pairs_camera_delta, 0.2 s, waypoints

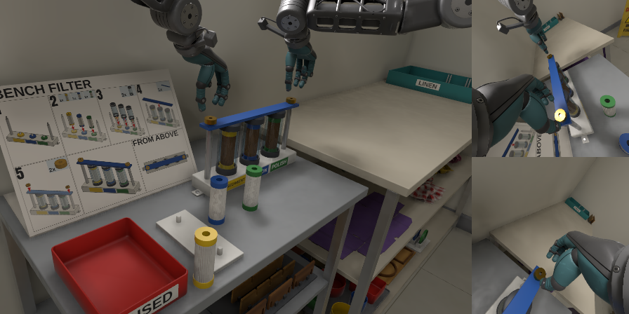R 167 -209 1025, -9 89 45, 58 -32 75, 46, tips 15 16 125, 24 77 126, 6 77 125, -10 40 66. L -58 -126 822, -9 89 45, -54 33 -77, 45, tips 15 -17 125, 24 -77 126, 6 -77 125, -10 -40 66. Base. Camera 487, 9 -90 -44

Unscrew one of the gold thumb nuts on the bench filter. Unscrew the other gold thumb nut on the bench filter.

R: position x=-2 y=+3 z=+1 rotation rx=-0.7 ry=+7.6 rz=+3.7 grip=-1 thumb thumb_x=+0 thumb_y=+0 thumb_z=+0 index index_x=+0 index_y=+0 index_z=+0 middle middle_x=+0 middle_y=-1 middle_z=+0 ring ring_x=+0 ring_y=+0 ring_z=+0 | L: position x=+1 y=+1 z=+0 rotation rx=-0.3 ry=+0.1 rz=-0.4 grip=-1 thumb thumb_x=+0 thumb_y=+0 thumb_z=+0 index index_x=+0 index_y=+0 index_z=+0 middle middle_x=+0 middle_y=+0 middle_z=+0 ring ring_x=+0 ring_y=+0 ring_z=+1 | base forward=+0 left=+0 turn_left=+0.0
